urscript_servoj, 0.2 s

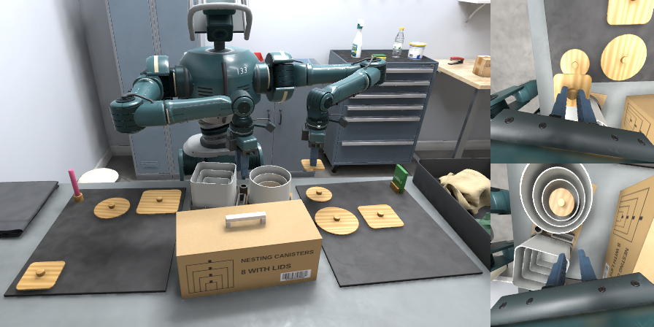R joints 91 14 -87 105 -88 93 -14, 373 15 170, 0 0 -100, 97 25 0, 23. L joints 110 71 -112 134 -87 84 -47, 321 264 149, 0 1 -100, 95 -33 0, 18. Torso joints 429. Base. Camera 1248 -148 696, -85 17 -49, 19 98 0
servoj([1.5860, 0.2466, -1.5097, 1.8263, -1.5416, 1.6259, -0.2450]) # right
rq_move(201) # right
servoj([1.9240, 1.2387, -1.9490, 2.3455, -1.5236, 1.4714, -0.8204]) # left
rq_move(213) # left
set_torso([0.429])
set_base([0.000, 0.000, 0.0000])

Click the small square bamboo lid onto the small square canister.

servoj([1.5673, 0.4096, -1.5200, 1.8926, -1.5581, 1.6192, -0.3428]) # right
servoj([1.9160, 1.0527, -1.9166, 2.3706, -1.4796, 1.4206, -0.6481]) # left
rq_move(233) # left
set_base([0.000, 0.000, 0.0003])
